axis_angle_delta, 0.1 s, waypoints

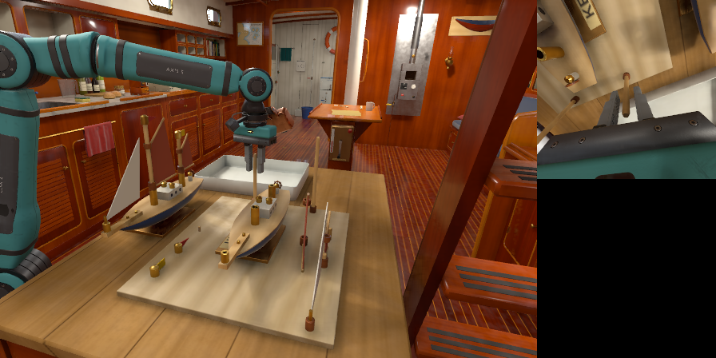R 706 226 947, 0 0 -100, -96 28 0, 26. Base. Camera 895 -596 1224, -17 92 -35, 98 18 2

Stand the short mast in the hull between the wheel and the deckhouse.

position: 0.0 0.0 0.0; rotation: 0.74 -0.01 0.68 0.6; gripper: 0.7
base: 0.0 0.0 0.0
